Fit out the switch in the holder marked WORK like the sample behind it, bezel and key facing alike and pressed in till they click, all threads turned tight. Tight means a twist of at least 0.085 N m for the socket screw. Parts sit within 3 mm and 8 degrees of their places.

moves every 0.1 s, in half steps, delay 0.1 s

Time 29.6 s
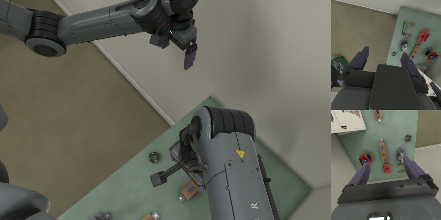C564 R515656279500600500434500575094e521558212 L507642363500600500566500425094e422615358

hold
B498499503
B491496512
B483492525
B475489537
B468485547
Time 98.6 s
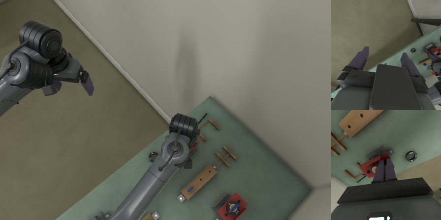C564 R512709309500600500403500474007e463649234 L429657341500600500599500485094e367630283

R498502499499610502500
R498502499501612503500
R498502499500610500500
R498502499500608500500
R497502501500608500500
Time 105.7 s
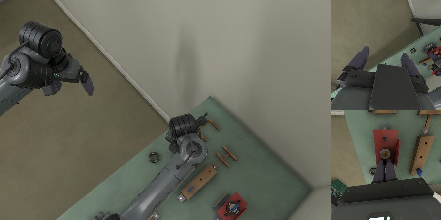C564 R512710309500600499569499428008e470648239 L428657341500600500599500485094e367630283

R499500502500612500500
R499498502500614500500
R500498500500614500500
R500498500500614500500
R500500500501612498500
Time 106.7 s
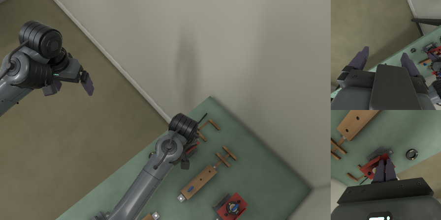C564 R512710309500600500401500483008e463650233 L429657341500600500599500485094e367630283

R500498500500610500500
R500498500499614502500
R497500501499612502500
R497500501500612500500
R498500499500610500500
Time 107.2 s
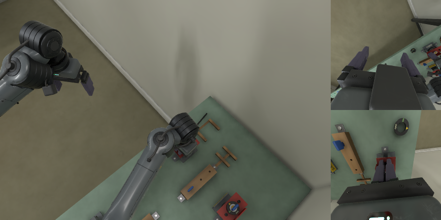C564 R512710309500600500438500579008e463649235 L429656341500600500599500485094e367630283

R497498501502610501500e504494527
R497498501502612501500
R499500502500612500500
R499500502499612502500
R502500501500612500500e500492526
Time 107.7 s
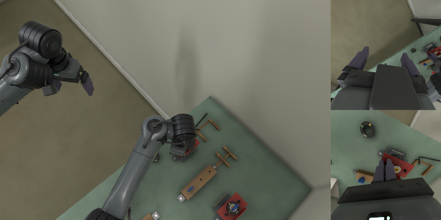C564 R511710309500600500540500592008e464648242 L428657341500600500599500485094e367630283

R500500500500610500500e500496511
R500500500500610500500e500498504
R500500500500612500500e500500500
R500500500500612500500e500500500
R500500500500612500500e501500498
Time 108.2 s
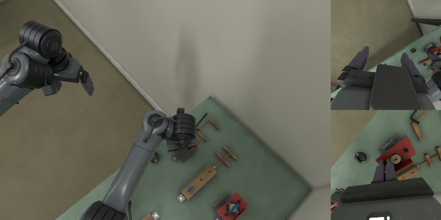C564 R512710309500600500600500510008e464647245 L429657341500600500599500485094e367630283

R501500498500608500500e500500500
R499500497500570500500
hold
hold
hold
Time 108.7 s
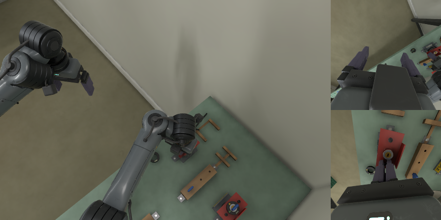C564 R512710309500600500587500450009e464646246 L429657341500600500599500485094e367630283

R499500502500528500500e501502496
R499500502500554500500e500502496
R500500500500538500500
R498500499502512501500
hold
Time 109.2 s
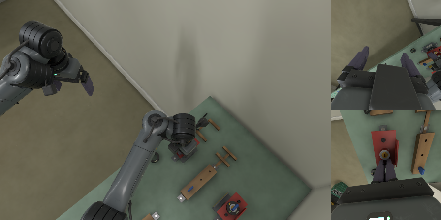C564 R512710309501600500571499430008e464646245 L429656341500600500599500485094e367630283

hold
R497500501499530502500e505498504
R498500499499554502500
R499500502500538500500
R499500502500514500500
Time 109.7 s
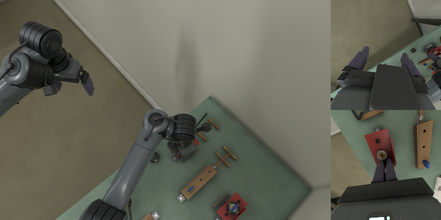C564 R512710309500600500553500415008e464646246 L429657341500600500599500485094e367630283

hold
hold
R499500502500500500510
R499500502500500500505
hold
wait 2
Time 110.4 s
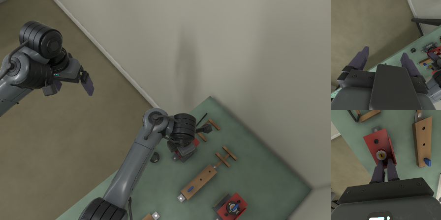C564 R511710309500600500551500414019e464646247 L429657341500600500599500485094e367630283

R501500498
hold
hold
R500472500500488500500e532506463
R494446500500468500540e558508437
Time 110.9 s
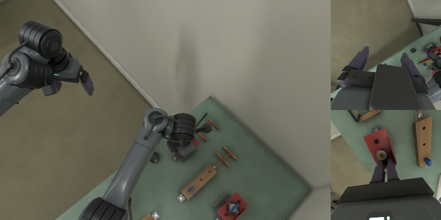C564 R511709310500600500552500414014e464646247 L428656342500600500599500485094e367630283

R466450493500436500540e544508434
R434470493500410500540
R415504492499398502540
R419534491499396502537
R433554495501396503500
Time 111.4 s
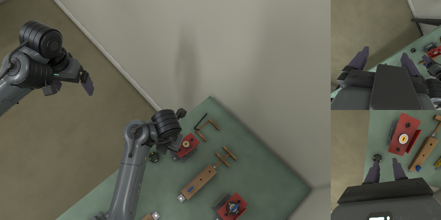C564 R498702308501600499596499472045e471649231 L429657341500600500599500485094e367630283

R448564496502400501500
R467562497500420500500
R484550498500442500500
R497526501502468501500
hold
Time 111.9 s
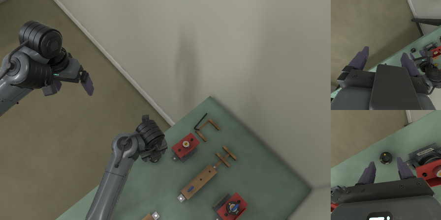C564 R487718307500600500589500545060e454651228 L429656341500600500599500485094e367630283

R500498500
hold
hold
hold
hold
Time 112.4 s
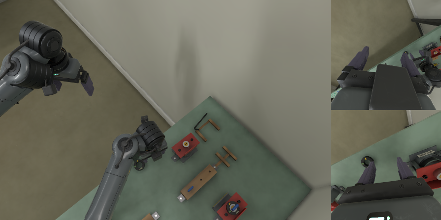C564 R487718307500600500589500546060e453651228 L429657341500600500599500485094e367630283

R484500491
R464500481500498500500
R451502472
R447502470500498500500
R454500475
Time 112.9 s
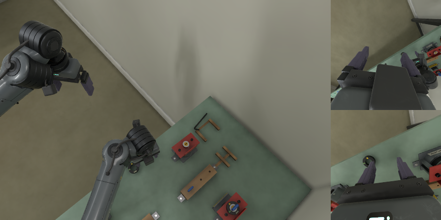C564 R479718302500600500588500547060e451651222 L428657341500600500599500485094e367630283

R466500482498498499500
R484500491
hold
R500500500
hold
R496500499
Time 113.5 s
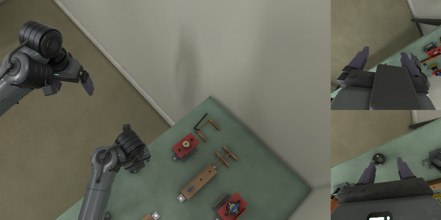C564 R473718299500600500588500548060e451651217 L429656341500600500599500485094e367630283

R480500490
R464500481
R474502485
hold
R501498503502500501500
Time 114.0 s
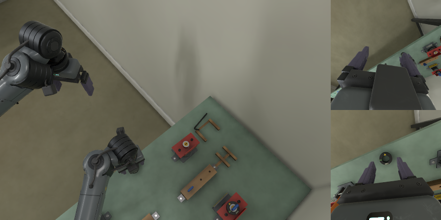C564 R468718296500600500588500548060e451651213 L428657341500600500599500485094e367630283

R500498500
hold
R500504500500500500494
R500520500
R500534500498502499500
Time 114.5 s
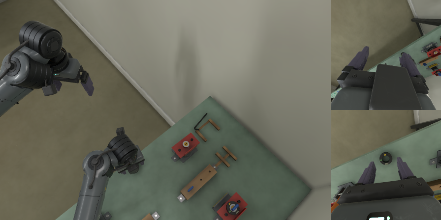C564 R468718296500600501588500548060e449650213 L429657341500600500599500485094e367630283

R498534499
R500526500
R500514500
hold
hold
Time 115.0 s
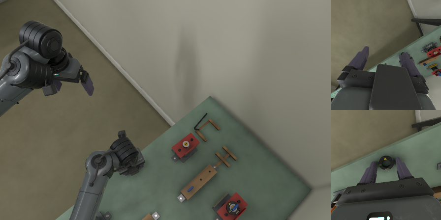C564 R468725296500600500588500547054e444650216 L428657341500600500599500485094e367630283

R500498500500500500460
R500500500500500500460
R500500500500500500460
hold
R500500500500500500460
hold
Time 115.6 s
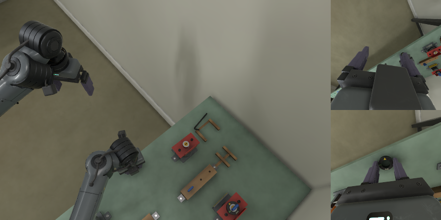C564 R468725296500600500588500547040e444650216 L429657341500600500599500485094e367630283

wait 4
R509468504502498501500
R523438507502494501500
R548430515500490500500
R570436524498490499500
R584446532500490500500
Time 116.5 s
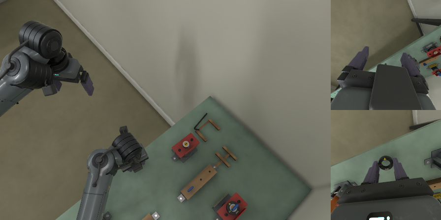C564 R474715298500600501586499551040e453651214 L429657341500600500599500485094e367630283

R592458535499488502500
R594470534499488502500
R598476535500490500500
R598482535501490498500
R596490535501490498500
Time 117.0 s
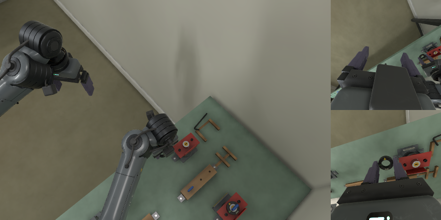C564 R499704307499600500580501560040e463650228 L429657341500600500599500485094e367630283

R581502529501490498500
R558512521501492498500
R530512510
hold
R500500500500500500500
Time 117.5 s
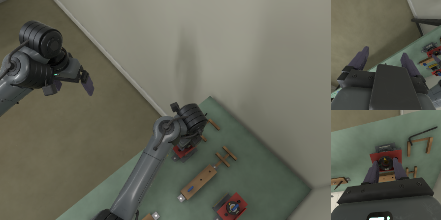C564 R517704314500600500576500566040e468647241 L429656342500600500599500485094e367630283

hold
R500500500
R501506498500498500500
R501512498500496500500
R500514500
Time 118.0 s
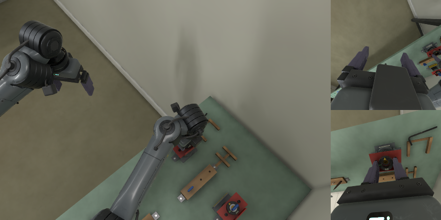C564 R518705314500600500575500566040e468647241 L429657341500600500599500485094e367630283

R500516500
R500518500
R498518499
R498516499
R499522497
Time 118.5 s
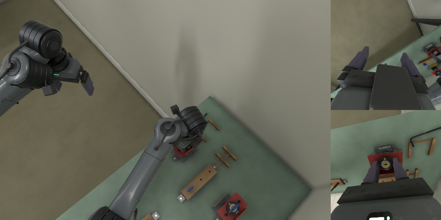C564 R518708314500600500574500567040e467647242 L429656341500600500599500485094e367630283

R499522497
hold
hold
R499508497
R499498497
R499496497
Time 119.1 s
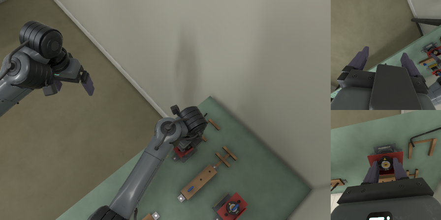C564 R518709314500600500574500567041e467647242 L429657341500600500599500485094e367630283

hold
hold
R500498500
R500500500500500500510
R500500500500500500509
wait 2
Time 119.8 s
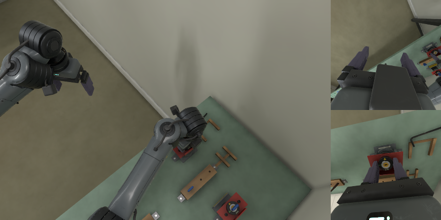C564 R518709314500600501574499567041e467647242 L429656341500600500599500485094e367630283

hold
hold
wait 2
R500472500500510500500
R500442496500524500474
R505426478500550500500e531502465
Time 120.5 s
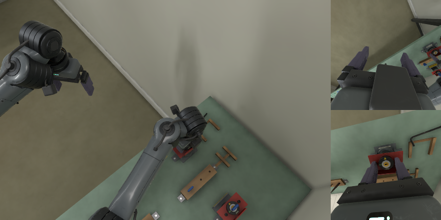C564 R517706314500600501576500564050e467647241 L428657341500600500599500485094e367630283

R505426455499572502500e540502449
R505450429499582502500e535502434
R506480410499584502500e522502425
R507510403497584501500e504504426
R508532406497584501500e487504436
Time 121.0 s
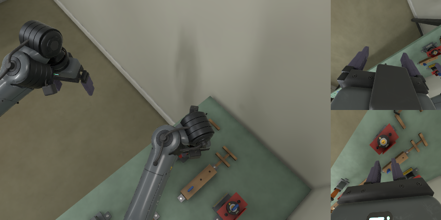C564 R519691299500600501600500505024e476648226 L429656341500600500599500485094e367630283

R507550414500584500500e471506454
R505558422500582500500
R504558443498568499500
R504550469498550499500
R503530488500528500500
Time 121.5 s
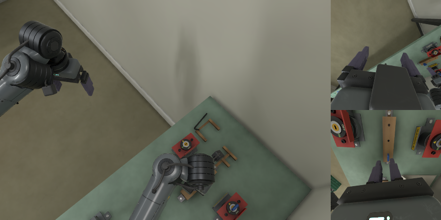C564 R521704277500600500576500435024e467650216 L428657341500600500599500485094e367630283

R501510498
R501502498498500499500
hold
hold
R500524500500502500493
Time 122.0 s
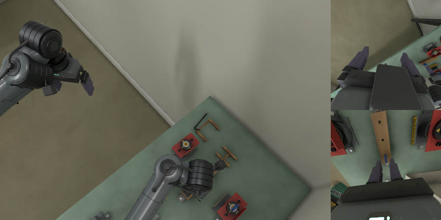C564 R521708276500600500567500426024e464650219 L429657341500600500599500485094e367630283

R503546499500504500500
R497546503500504500500
R497532501500502500500
R501516498
hold
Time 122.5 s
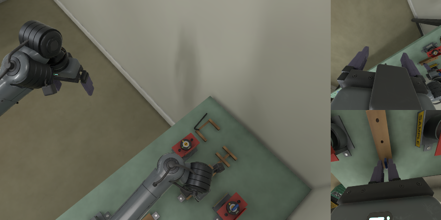C564 R521716276500600500565500424017e456650229 L428656342500600500599500485094e367630283

hold
R500500500500500500483
hold
hold
hold
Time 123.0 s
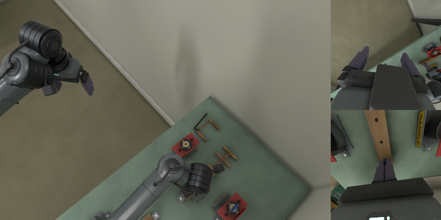C564 R521717276500600500565500424006e455650229 L429657341500600500599500485094e367630283

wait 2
R500478500
R500452504
R501436518e568496439
R498430536e571492451
R492436557
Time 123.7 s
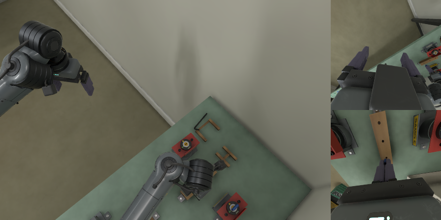C564 R522708278501600500565499424006e464650221 L429657341500600500599500485094e367630283

R492444574
R493454588
R493466592
R492480594
R491492591
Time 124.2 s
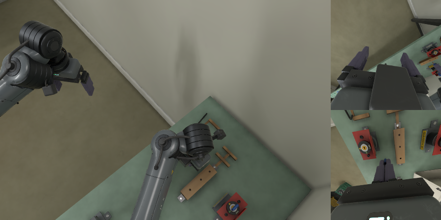C564 R519694298500600500565500424006e481647227 L429657341500600500599500485094e367630283

R493510571
R497524544
R499520519
R498506506
hold
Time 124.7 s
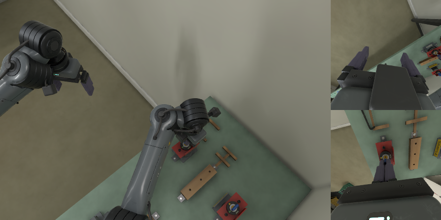C564 R518697314500600500565500424006e477645243 L428656341500600500599500485094e367630283

hold
R501504498
R501510498500498500500
R500514500
R500518500
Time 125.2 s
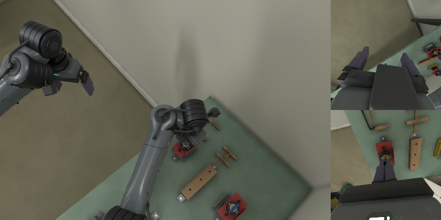C564 R518698314500600500566500425006e476645243 L429657341500600500599500485094e367630283

R500520500
R498522499
R498520499
R498518499
R499514497
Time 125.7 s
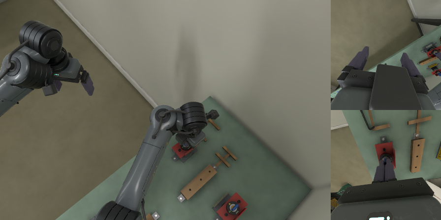C564 R518702314500600500566500425006e472645246 L429656341500600500599500485094e367630283

R499510497
hold
hold
R499504497
R499498497
R498496499
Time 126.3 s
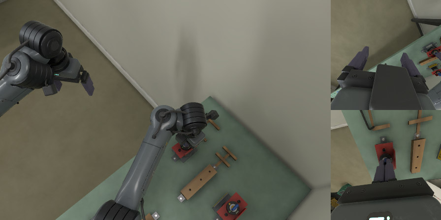C564 R518702314500600500566500425006e472645246 L429657342500600500599500485094e367630283

hold
hold
R500500500
R500500500500500500518
hold
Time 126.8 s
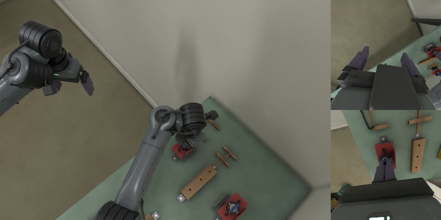C564 R517702314500600500566500425006e472645246 L429656341500600500599500485094e367630283

hold
hold
hold
hold
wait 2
R502476501
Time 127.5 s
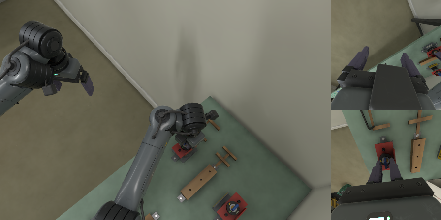C564 R517702314500600500566500425024e472645245 L429657341500600500599500485094e367630283

R496452505500498500516
R475450524500488500500
R452462545500480500500
R437474561499478502500
R435482564499476502500
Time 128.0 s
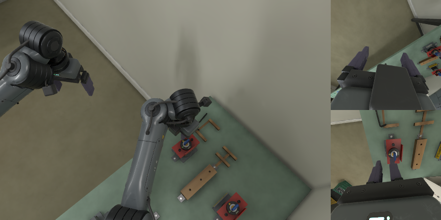C564 R510692321501600500573500432024e479644244 L429657341500600500599500485094e367630283

R443490557500480500500
R456496545500484500500
R475498524
hold
hold
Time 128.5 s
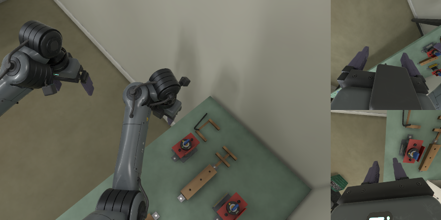C564 R498690333500600500582500443040e475641253 L428656342500600500599500485094e367630283

hold
hold
hold
hold
hold
